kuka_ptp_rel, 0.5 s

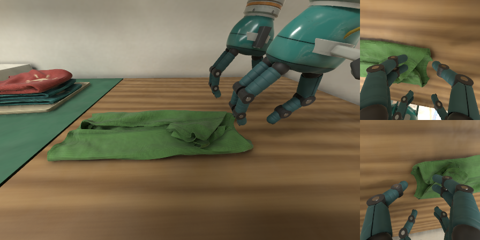R joints 93 71 -81 133 78 -70 -7, 380 -145 81, 13 14 -98, -5 99 13, 50, tips 0 -34 145, 12 33 147, -12 33 147. L joints 107 3 -75 50 -95 94 -19, 489 -128 84, -1 14 -99, 4 -99 -14, 50, tips 0 34 145, 12 -33 147, -12 -33 147. Torso joints 447. Base. Head 0 36. Camera 193 0 205, 81 0 -58, 0 -100 0

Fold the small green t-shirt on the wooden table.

R: PTP_REL {A1 -0.23, A2 -0.27, A3 -0.02, A4 -0.23, A5 -0.09, A6 0.32, A7 -0.44}
R: GRIP(50.6)
L: PTP_REL {A1 0.38, A2 -2.08, A3 -0.26, A4 -3.26, A5 -0.03, A6 0.03, A7 -0.79}
L: GRIP(50.5)
